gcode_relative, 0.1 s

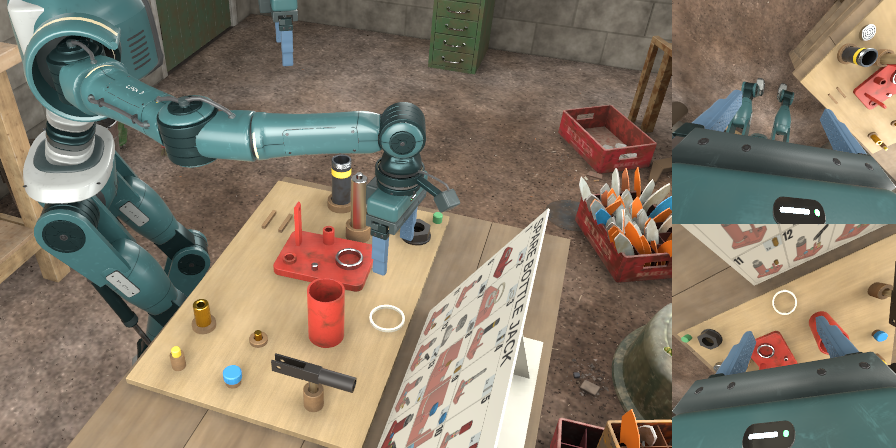R 520 -572 168, 0 0 -100, -64 -77 0, 85. L 413 -54 287, 0 0 -100, 0 -100 0, 110. Base. Camera 296 -1338 828, 14 78 -61, 99 -17 0

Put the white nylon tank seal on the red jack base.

T1 G91 G1 X0.0 Y-0.1 Z-23.2
